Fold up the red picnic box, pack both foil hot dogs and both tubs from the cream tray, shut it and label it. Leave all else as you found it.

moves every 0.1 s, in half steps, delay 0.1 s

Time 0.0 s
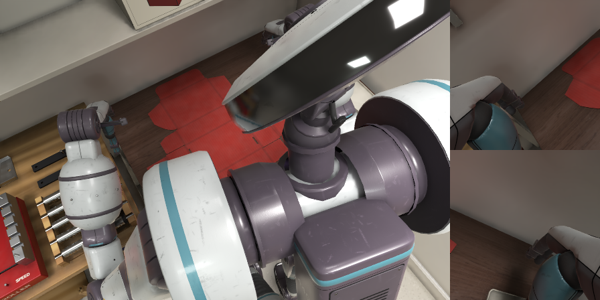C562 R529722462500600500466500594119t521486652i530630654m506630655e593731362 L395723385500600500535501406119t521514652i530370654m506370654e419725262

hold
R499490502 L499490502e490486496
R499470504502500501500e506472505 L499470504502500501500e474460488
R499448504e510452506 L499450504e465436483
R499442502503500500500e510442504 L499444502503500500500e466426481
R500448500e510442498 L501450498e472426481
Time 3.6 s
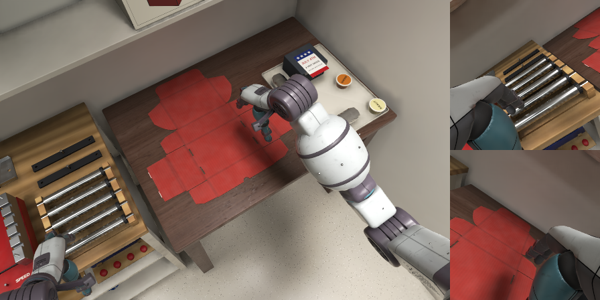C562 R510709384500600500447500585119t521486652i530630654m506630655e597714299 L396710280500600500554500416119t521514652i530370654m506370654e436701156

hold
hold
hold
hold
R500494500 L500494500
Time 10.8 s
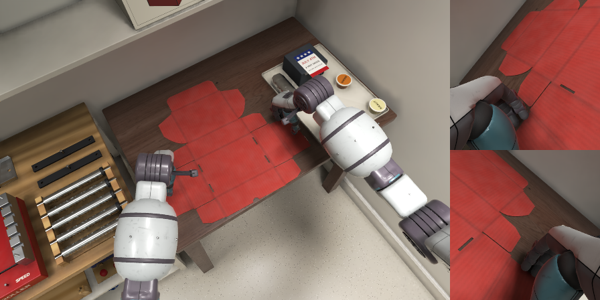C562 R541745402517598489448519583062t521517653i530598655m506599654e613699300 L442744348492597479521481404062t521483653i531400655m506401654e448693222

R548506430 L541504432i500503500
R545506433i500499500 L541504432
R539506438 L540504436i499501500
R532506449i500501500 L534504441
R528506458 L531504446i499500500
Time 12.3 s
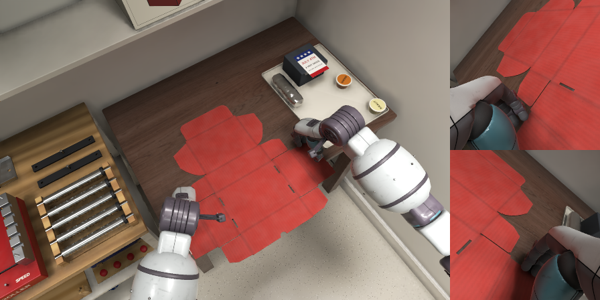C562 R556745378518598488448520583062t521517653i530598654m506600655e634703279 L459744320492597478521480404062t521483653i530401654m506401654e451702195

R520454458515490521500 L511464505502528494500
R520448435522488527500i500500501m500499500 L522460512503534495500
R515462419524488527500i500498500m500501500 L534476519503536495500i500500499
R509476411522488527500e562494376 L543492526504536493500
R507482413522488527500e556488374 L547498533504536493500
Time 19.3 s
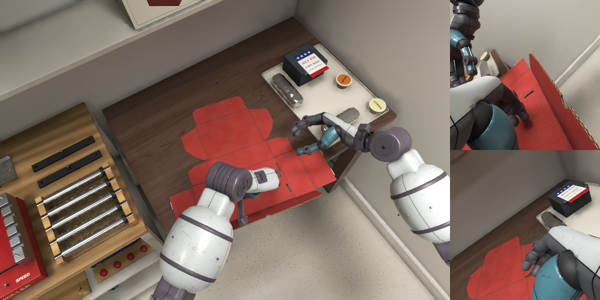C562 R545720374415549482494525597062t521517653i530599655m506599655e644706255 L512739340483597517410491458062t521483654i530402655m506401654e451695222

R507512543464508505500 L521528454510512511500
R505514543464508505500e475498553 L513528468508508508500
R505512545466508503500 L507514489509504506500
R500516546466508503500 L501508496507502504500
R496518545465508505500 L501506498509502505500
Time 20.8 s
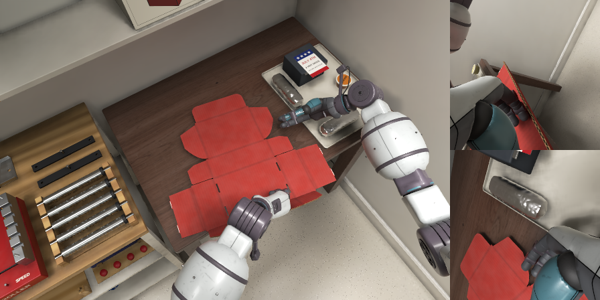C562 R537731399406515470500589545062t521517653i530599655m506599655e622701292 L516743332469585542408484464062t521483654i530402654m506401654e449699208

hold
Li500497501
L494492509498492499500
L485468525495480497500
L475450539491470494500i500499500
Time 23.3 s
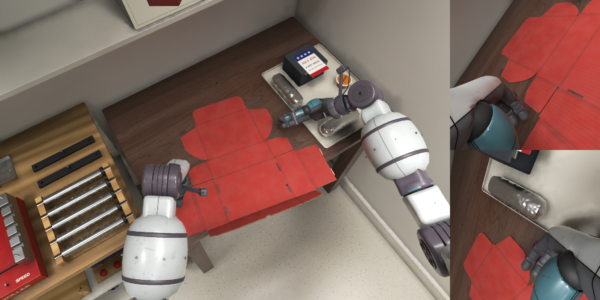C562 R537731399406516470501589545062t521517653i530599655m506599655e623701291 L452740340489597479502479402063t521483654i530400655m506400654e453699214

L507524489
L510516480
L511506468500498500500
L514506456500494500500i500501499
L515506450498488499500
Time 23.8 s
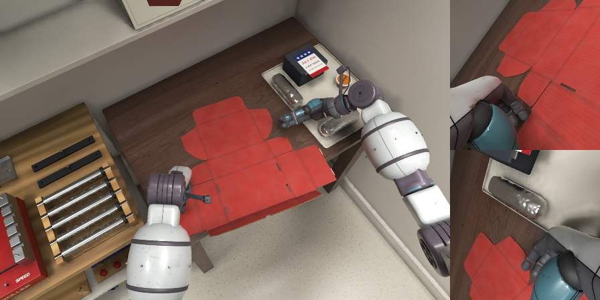C562 R538731399406516470501589545062t521517653i530599655m506599655e623701291 L454743335489597480504480402063t521483654i530399655m506400654e454701210

L516506446498486499500i500502500
L516504446498484501500i501502500
L515504450496484501500
L513504458496486499500
L510504472498490499500
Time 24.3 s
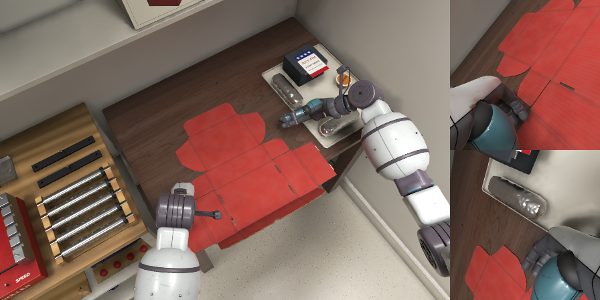C562 R538731399406516470501589545062t521517653i530599655m506599655e623701291 L458744322492597478518480404062t521483654i530401654m506400654e458705197

hold
L501504496
Li500501501
hold
R498500499 L502492499498508501500
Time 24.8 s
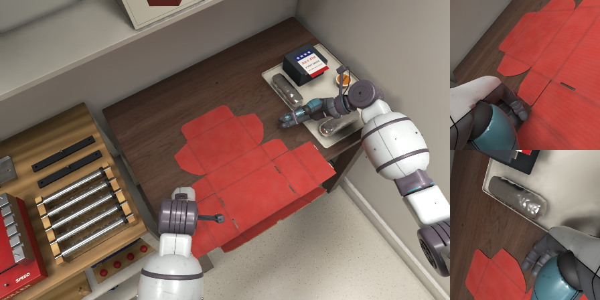C562 R537731399406516470501589545062t521517653i530599655m506599655e623701291 L459744320493597478521480404062t521483654i530402655m506400654e460706194

R496500499500498500500 L507470504499522504500
R494500500500496500500 L520458510503532505500
R494500500500496500500 L540466513505536503500i500499500
R494502500500496500500 L560482510503538503500
R494500500500496500500 L568486508503536503500
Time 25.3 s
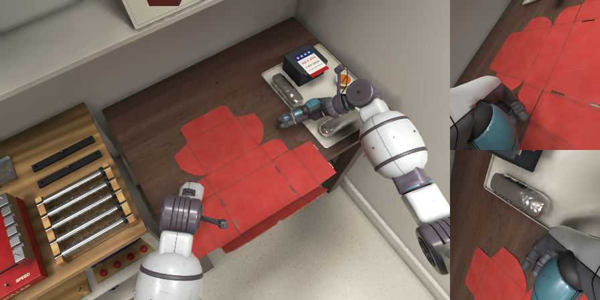C562 R536731398407516468500589545062t521517653i530599655m506599655e622701293 L465737322484597483498483402062t521483654i530401655m506400654e455704195

R494498500500494500500 L570486508505536503500
R494500498500494500500 L570488508506536502500
R494500500500496500500 L568490510506536502500
R492502500500496500500 L568490508503536503500
R492502498500496500500 L570490508503536503500
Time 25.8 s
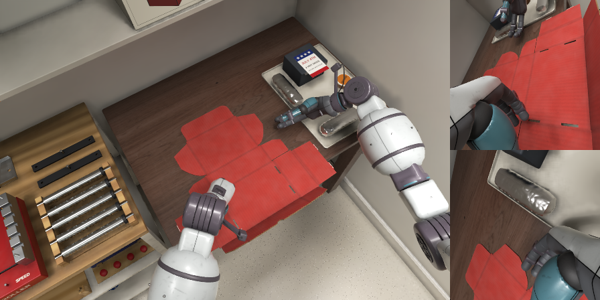C562 R534731398408515464497589545062t521517653i530599655m506599655e621700295 L483734324476597494466486407062t521483654i530401655m506400654e454703198

R494500498500494500500 L570490510506536502500
R494500498500494500500 L568496508506536502500
R494500500500496500500 L566502507503536503500
R492502500500496500500 L566508509503536503500
R494500500500496500500 L566514509505536503500
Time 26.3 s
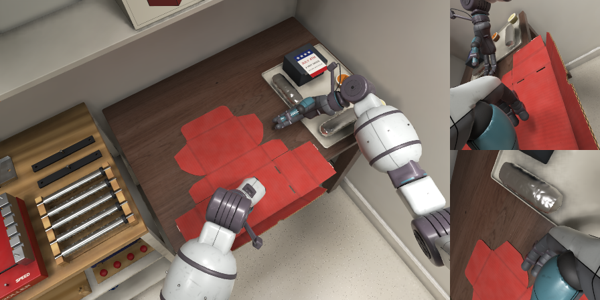C562 R533731398410515460495589545062t521517653i530599655m506599655e619699297 L501732327472596506438487423062t521483654i530401655m506400654e454702204

R494500500500494500500 L566520509506536502500
R494500498 L566522509504536501500
R492500498500496500500 L559528503504532501500
R492500498500494500500 L547540494504522501500
L530542489503512503500
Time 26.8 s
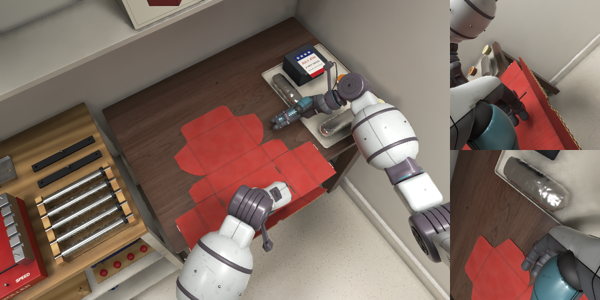C562 R531731397412515456493589544062t521517653i530599655m506599655e618698299 L518739330473595519417488445062t521483654i530401655m506400654e456701211

R498500501 L515530492509506506500
L505518495511504511500
L502514494513504512500
L502512494515502514500
L503512497515502514500i500500499
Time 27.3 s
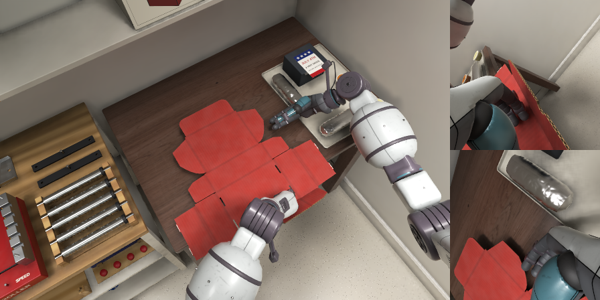C562 R530731397412515455493589544062t521517653i530599655m506599655e617698300 L521745328467590529416485448062t521483654i530401655m506400654e457703207

L503510497511502511500
L501506498507502506500
R500500500 L500502500
hold
hold
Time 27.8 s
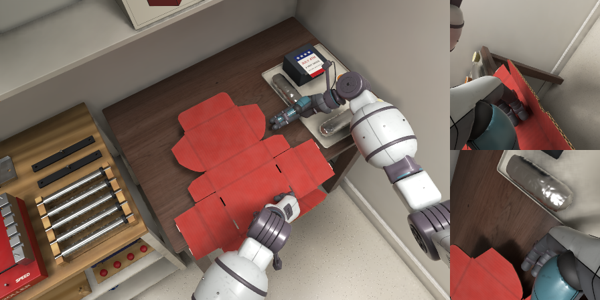C562 R530731397412515455493589544062t521517653i530599655m506599655e617698300 L521746328462585535416484448062t521483654i530401654m506400654e458704204

L499504502
L500506500501500502500i499500501
L500508500503500505500
L500506500503500503500
L500504500503500503500
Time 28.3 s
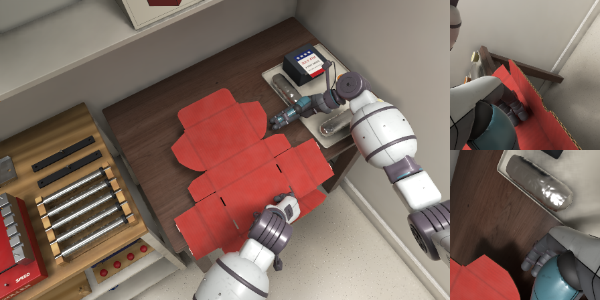C562 R530731397412515455493589544062t521517653i530599655m506599655e617698300 L521747328460584536416483448062t521483654i529401655m506400654e459705203

hold
hold
Li501500500
R497502497
R474508483
R449514468502500501500
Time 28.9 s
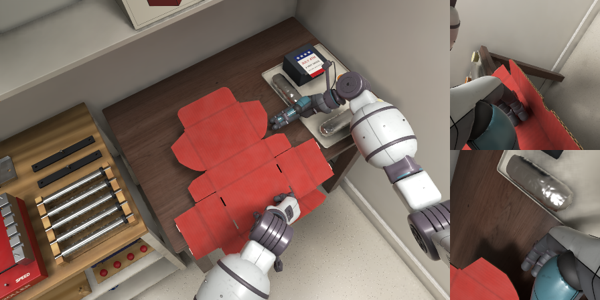C562 R530731397412515455493589544062t521517653i530599655m506599655e617698300 L521747328459583538416483448062t521483654i530401655m506400654e459705203

R437512458
R433504457
R434500460 Li500499499
R438500463 L498498501499500498500
R463498476503500503500 L490482506489498489500
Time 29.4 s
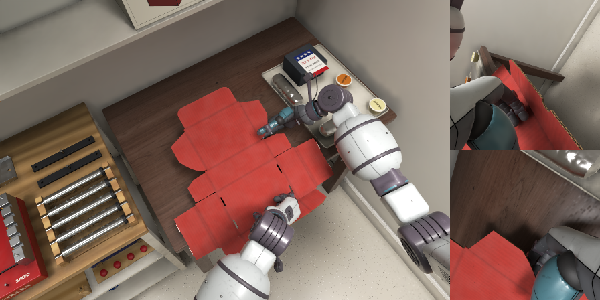C562 R515733387412515455492589545062t521517653i530599655m506599655e612702293 L521747328459583537416483448062t521483654i530401655m506400654e459705203

R489494487505500503500 L477464510479496480500
R505492495507500504500 L460458518476496473500
R505492495507500504500 L444470522479496472500i500501501
R504494493507500506500 L424492527487496472500
R502492492509500506500i500500499 L416512529494498476500e464482495
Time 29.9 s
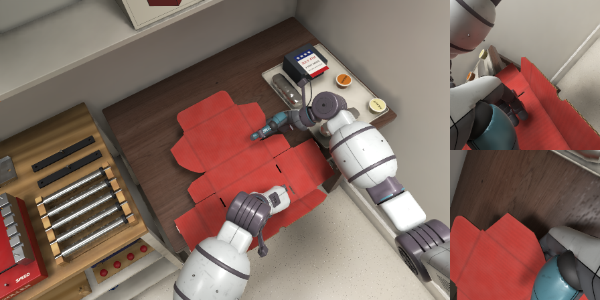C562 R510732383412515456490586549062t521517653i530599655m506599655e611705289 L514741330474594523415490448063t521483654i530400654m506400654e452700209

R504492493507500504500 L433530526498498483500
R504490493509500505500 L459536522500500492500
R507484483516500510500 L482526514
R509480473523500516500 L488524507
R513478468528500518500 L490524506500498500500i499500500
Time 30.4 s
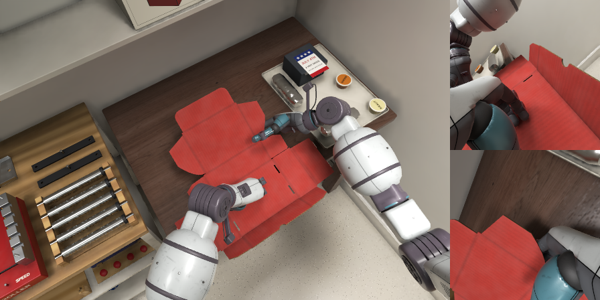C562 R511729380411514457485580558063t521517653i530601654m506600655e613707284 L502744336487597521415500448062t524483653i531401655m506400654e447697209

R516476465532500521500 Lt496500500
R521480462534500521500i500497501m500498500
R523482461534500521500i500496501 Lt495500500
R521486460532500521500
R521490460531500523500m500496499 Lt494500499
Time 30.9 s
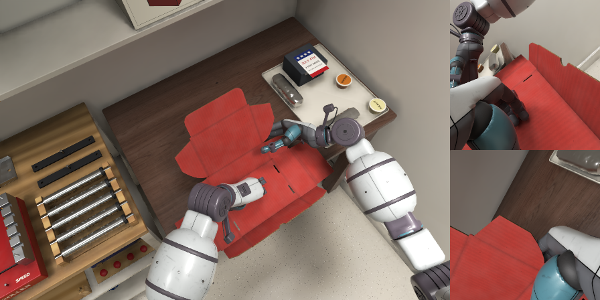C562 R517723371409511461473557578064t521517653i530600655m506602655e618712266 L502744336488597520415500447062t524483653i530401655m506400654e447697209

R522496458533500523500e521506437
R523504461534498521500m500495499e524502448
R520520480531492517500e507500481 Lt495499500i499499500
R516538502528484510500e488500515
R515546514529482508500i500500499e482498537 Lt500500501
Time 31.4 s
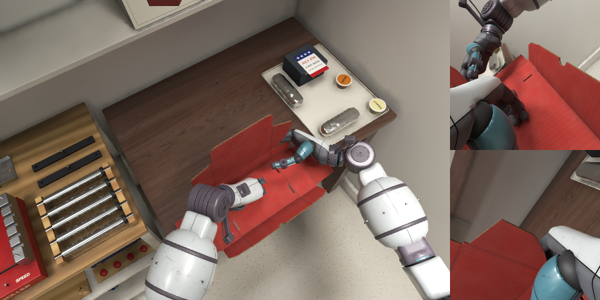C562 R523723361408506461464526590062t521517653i530598655m506600654e622713252 L501745336489597520415501448062t519483653i530401654m506400654e447697208

R517548515529482506500i500501499e483498539 Lt503500501i499501501
R514544510531486500500
R509542505532492496500i500501500 Lt503500500
R502536499530502489500
R496530493527512483500
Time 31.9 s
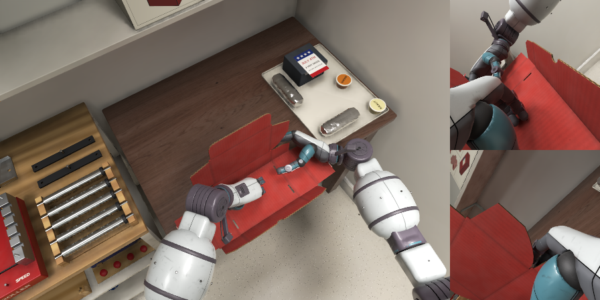C562 R527735364414516452451499587062t521517653i530600654m506598654e617713260 L501745336489597521415502448062t520483654i529400655m506400654e447697208

R493524488526516480500i500498501e522502456 Lt502500500i500501500
R491524487526516482500i500497501e534498459
R494526490528516487500i500496500m500499500e517502461 Lt503500500
R494530492533514494500i500495500e502504461
R493532494535510501500e495504472
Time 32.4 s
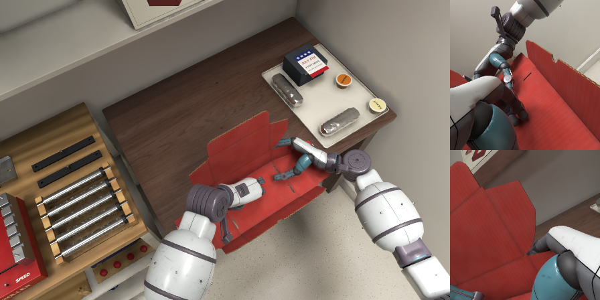C562 R526743362413539470461482590062t521517653i530601655m506598654e621714251 L501745336489597521415502448063t521483653i529400655m506400654e447697208

R495532495532506504500m500501500e491504481
R497526495520504503500i499496499m500502500e489504489 Li500502500
Rt491497500
R492516500t487494500 Li501502500
Rt485493500i500498500
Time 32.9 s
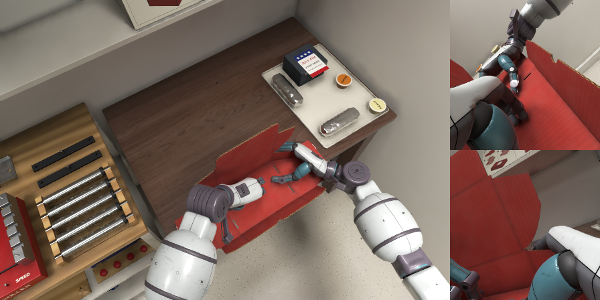C562 R526747362411543483465463586056t532522653i530598654m506599654e621714248 L501745336489597521415502448063t522483653i529400654m506400654e447697208

Rt483491500i500499500m500501500 L494512498497498503500
R492514500t481490500e496502499 L490500491495488495500
Rt479489500e503500503 L486484482493476486500i501503501
R492514500t476488499i500501500m500501500 L483470477493468481500
Rt474488499i500501501 L481464478491468479500t499501500i500499500
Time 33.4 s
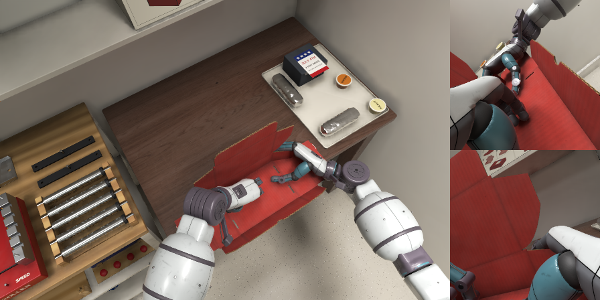C562 R525747362411543482465464586058t532520653i530598654m506600654e624713249 L500744334492598518420505440061t523483653i530402655m506400654e447698205

Rt472487498i500502501m500502500 L477470477491470479500
R494518500t471486497i500502500 L471474478493470480500
Rt470486497i500501500 L469478477493468480500t499500500
R494520498t469486496 L466482479491468479500
Rt468486495 L462484479491470479500
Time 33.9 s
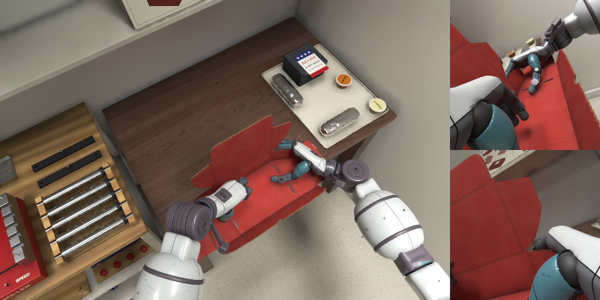C562 R525746363411542482465465587064t529518653i530602655m506602654e624713250 L494736327508599511442514420062t522483653i530401655m506400654e448700193

Rt467486495 L462486481494470478500
Rt465486495i501498500 L460488481494468478500
Rt486498500i500496500m500498500 L460490479493468480500e516510455
Rt493510499i500491499m500495499 L460490481493470480500e515510459
Rt495518497i500486498m500493499 L460490481491470479500e515508460
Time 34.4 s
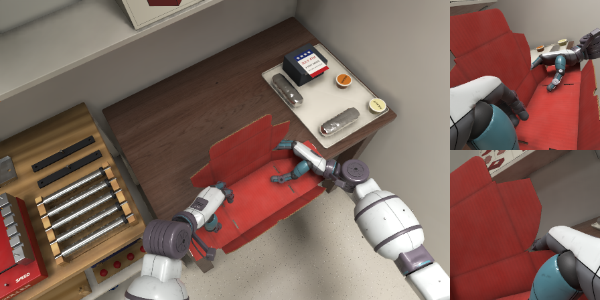C562 R525746363411542482466465587064t528517653i530602655m506601654e624713250 L484731320525596510471517406062t522483653i530401655m506400654e450702181

Rt492510499i500492500m500497500 L457490482491468479500
Rt491505500i500492500m500494501 L457490482493468480500
R497508497504500501500t493498501 L458498480493470480500
Rt492496501i500496500 L455498482494470478500m499500500
Rt492494501i500498500 L453502490494470478500
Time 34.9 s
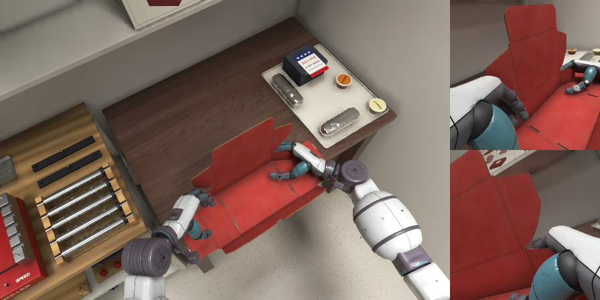C562 R525747363411543483465463586040t530533652i530593654m506592654e623714249 L474728315541590513502513401062t522483653i530401655m506400654e454704171

Rt492492501m500501500 L454508494491470479500
Ri500499500 L457514505492476483500
Rt492491501 L461516514495482488500
Rm500501500 L465516524497490495500
Rt492490501i500499500 L469514529
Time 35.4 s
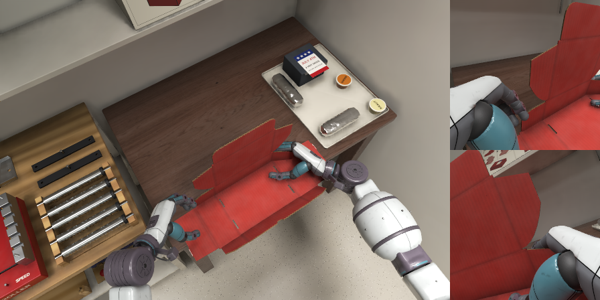C562 R525747363411542483466462586040t529532652i530594655m506592654e623714249 L463730315553583519527505404062t522483653i530401655m505400654e457705168

L474512534
Ri501500500 L478512537
L488518536
L499522535
Ri500499500 L513528528
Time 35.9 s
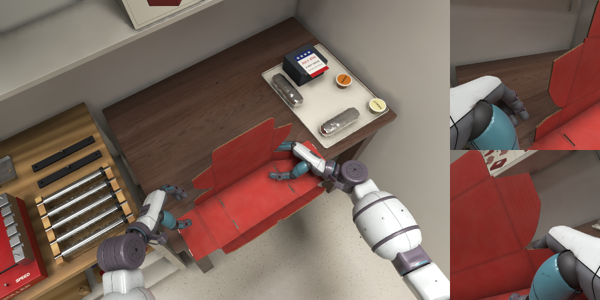C562 R525747363411542483465463586042t529532652i530594655m506593654e623714249 L457733324553583519528504404062t522483653i530401655m505400654e455705177

L523528521
L532520513
L532508511
L534502511
L533502507
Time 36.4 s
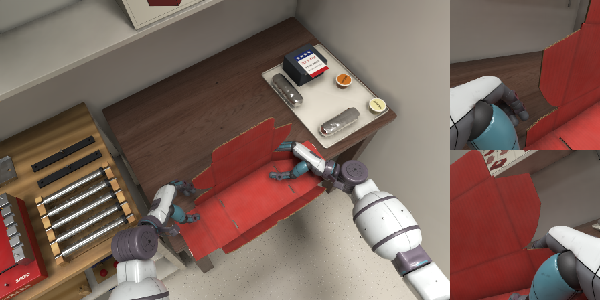C562 R525747363411542483465463586042t529532652i530595655m506593654e623714249 L463738329553583519528504404062t522483653i530401655m505400654e459707182

L527502483505498495500e528510474
Rt492490501 L522500456509496490500e530510442
L525502445513494483500t500499500i500501500m501501500e534510428
L536504452514496477500t500498500i500501500m501502500
L546506467517496476500t500497500i500502500m500501500
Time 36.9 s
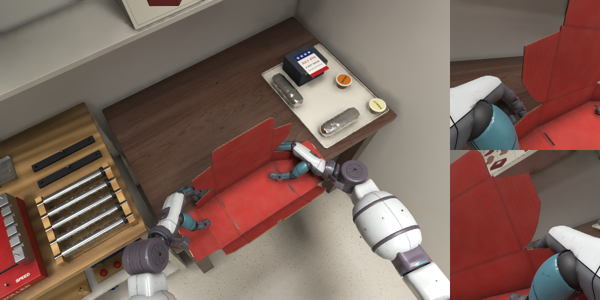C562 R525747363411542483465463586042t530531652i530594655m506593654e623714249 L470738323557578525531508405062t522483653i530400655m506401654e466709173

L552506485517496476500t500488499i500508499m500503499
L556508499516490479500t501480497i500513498m500506499
L556506509515484483500t501484498i500512499m500506499
L539504508t501488498i500511499m500508499e523502485
L517502507503496497500t499513502i501494502m500499501e456486486
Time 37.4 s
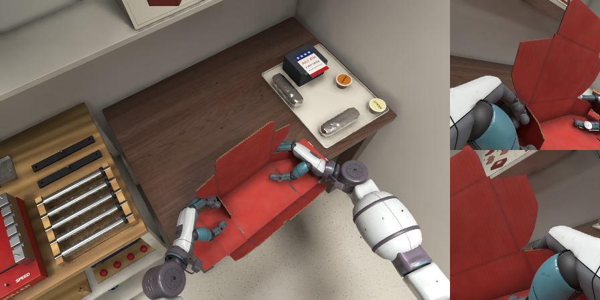C562 R525747363411543482465463586045t531528652i530594655m506593654e623714249 L483738320568561541541515410035t522465651i529412653m506407653e481712163

Li501489502e421476487
Lt499513502i501488502e420474491
Li501492500e421472495
Le424470498
L499502502e429468502
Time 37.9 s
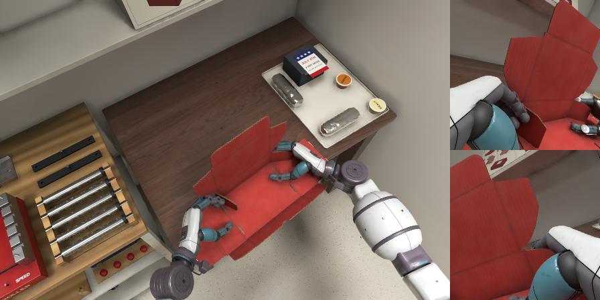C562 R525747363411543482465463586045t531528652i530595655m506593654e623714249 L486738321568560543542516411051t521477653i530405655m506406654e464707160

L498502501i500498500e432468505
Li500499500e436468506
Le440468507
Li499500501e444468510
Li499501501e449470511
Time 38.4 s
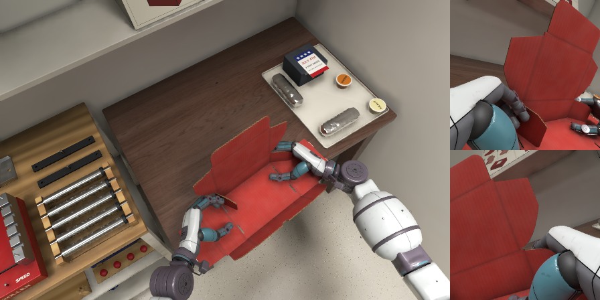C562 R525747363411543482465463586045t531528652i530595655m506593654e623713249 L486738321568560543542516411053t521478653i530403654m506406654e447699161

Le453472512
Li500501500e457474513
L500502500i500501500e461474512
Li500501499e466476512
Le468478512
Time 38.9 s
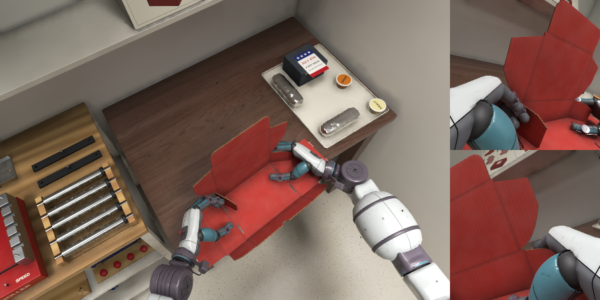C562 R525747363411543482465463586045t531528652i530595655m506593654e623713249 L486738321568560543542516411052t521478653i529406655m506406654e436692164

Le470480513
Li501500500e474480514
Le476480512
Li501499500e478482513
Le478484511
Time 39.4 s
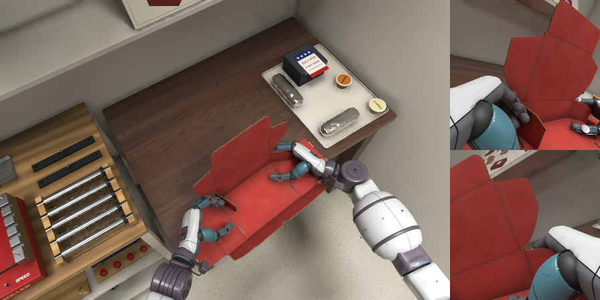C562 R525747363411543483465463586045t531528652i530595655m506593654e623713249 L486738321568559543542516411051t521478653i530407654m506406654e429687167

L498502501e480484511
Le483484510
Le483486510
Li499499501e485486510
Le485488510
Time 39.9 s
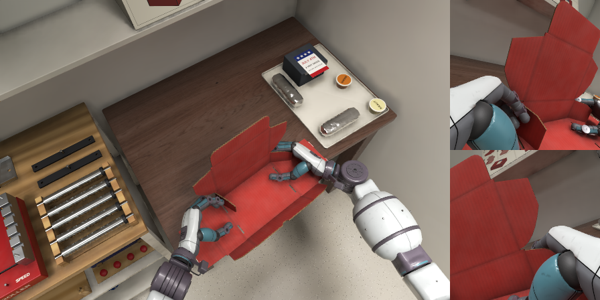C562 R525747363411543482465463586045t531528652i530595655m506593654e623713249 L485738321568559543542516411051t521478653i530407654m506406654e424683169

L505498505500498500500t500498500i500501500m500502500e498498506
L525504515504488499500t500496500i500502500m500501500e548544490
L542502530509478498500t500499500i500501500m500501500
L549506534508472502500i500499500
L540502536505466505500
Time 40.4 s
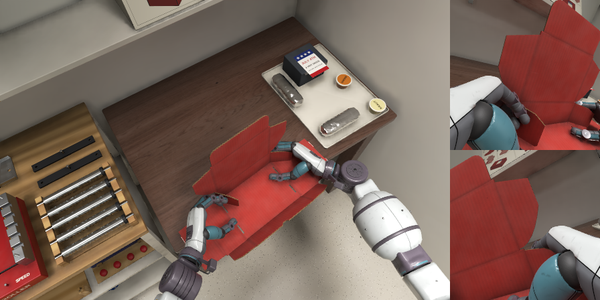C562 R525747363411543482465463586045t531528652i530595655m506593654e623713249 L490739324565558550549518415046t521475653i530409655m506408654e432690168

L532504535502464509500
L526504536499464512500
L519504538496466514500
L515504537494468513500m500498501
L508504523497478510500
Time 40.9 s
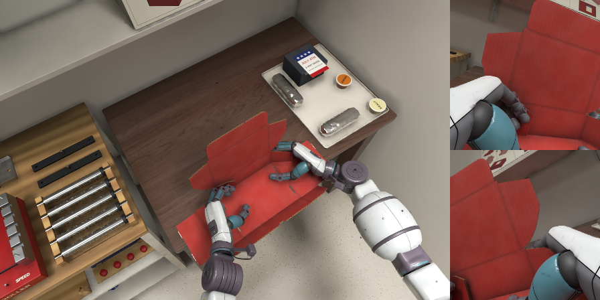C562 R525747363411542483466463586046t531528652i530596655m506593654e623714249 L496739333543561567570524433048t521476653i530408655m506409654e475711166

L502504509499490504500m500497501
hold
hold
L490500485501514496500m500497500e419482487
L480498468503530490500e347460478
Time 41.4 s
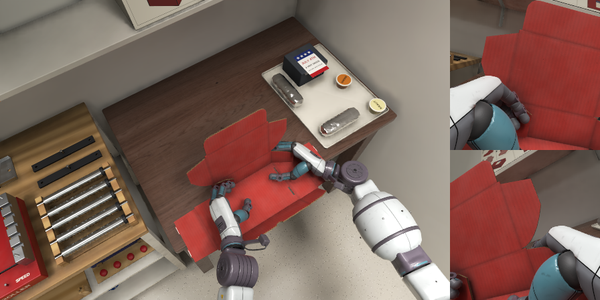C562 R525747363411542483466463586046t531528652i530596655m506593654e622714249 L497739336534563570576526440048t521476653i530408655m506409655e489715168

L470498457502536486500e318440476
L471498455502536486500m500498500e320426485
L463494453499536487500m500499500
L454492448496536491500t500501500i500499500
L440488447493534496500m500501500
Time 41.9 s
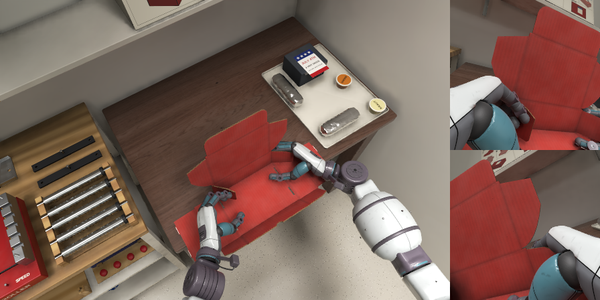C562 R525747363411542483466463586046t531528652i530596655m506593654e622714249 L492738326558558558558521421049t521476653i530408655m506405655e448700163

L434486445491530502500t500502500i500498500
L449484451499524510500
L475484456512522518500m500499500
L494484461520520520500
L493482463521520520500t500501500i500499500
